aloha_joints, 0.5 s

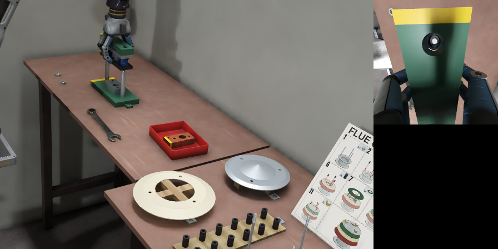R joints -13 24 95 0 61 14, 841 126 1007, -1 0 -100, 100 -1 -1, 41, tips 18 -29 146, 18 28 146, -18 29 146, -18 -29 146. Torso joints 359. Camera 25 -1435 1650, 54 71 -45, 83 -55 10
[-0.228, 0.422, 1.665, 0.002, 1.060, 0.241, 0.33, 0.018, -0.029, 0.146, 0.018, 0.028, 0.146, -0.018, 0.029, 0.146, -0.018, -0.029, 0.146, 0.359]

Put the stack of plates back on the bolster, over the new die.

[-0.227, 0.426, 1.676, 0.000, 1.045, 0.241, 0.21, 0.018, 0.004, 0.131, 0.018, -0.018, 0.121, -0.018, -0.018, 0.121, -0.018, 0.018, 0.121, 0.359]
